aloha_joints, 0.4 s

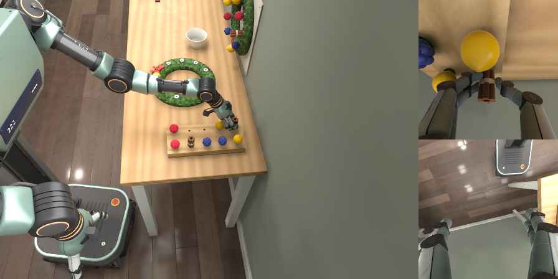R joints -14 144 126 -50 49 118, 397 -332 341, 0 0 -100, 0 100 0, 126, tips 0 -75 146, 12 74 147, -12 74 147. L joints 41 5 48 2 -55 -88, 747 293 69, 55 5 -83, -8 100 1, 19, tips 0 18 145, 12 -17 147, -12 -18 146. Torso joints 798. Base. Camera 644 -484 1048, 0 57 -82, 99 9 6
[0.711, 0.079, 0.830, 0.037, -0.956, -1.538, 0.15, 0.000, 0.018, 0.145, 0.012, -0.017, 0.147, -0.012, -0.018, 0.146, -0.247, 2.505, 2.204, -0.871, 0.851, 2.055, 1.00, 0.000, -0.075, 0.146, 0.012, 0.074, 0.147, -0.012, 0.074, 0.147, 0.798, 0.000, 0.000, 0.000]

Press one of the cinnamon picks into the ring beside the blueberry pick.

[0.700, 0.084, 0.956, 0.039, -1.071, -1.535, 0.03, 0.000, -0.010, 0.130, 0.012, 0.006, 0.137, -0.012, 0.003, 0.137, -0.247, 2.505, 2.204, -0.870, 0.851, 2.055, 1.00, 0.000, -0.075, 0.146, 0.012, 0.074, 0.147, -0.012, 0.074, 0.147, 0.798, 0.000, 0.000, 0.000]
